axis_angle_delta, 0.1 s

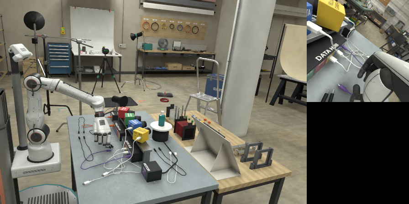R 468 -210 58, 2 1 -100, 2 -100 -1, 11, tips 24 44 155, 25 90 157, 9 61 105, -14 57 94, -30 55 85. Base. Camera 191 -1573 836, 38 87 -31, 92 -38 8

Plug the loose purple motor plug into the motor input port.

position: -0.8 1.4 -1.2; rotation: -0.26 0.89 0.37 0.8; thumb: 0.0 0.0 0.0; index: 0.0 -0.1 0.0; middle: 0.0 0.0 0.0; ring: 0.0 0.0 -0.1; little: 0.1 0.0 0.0
base: 0.0 0.0 0.0
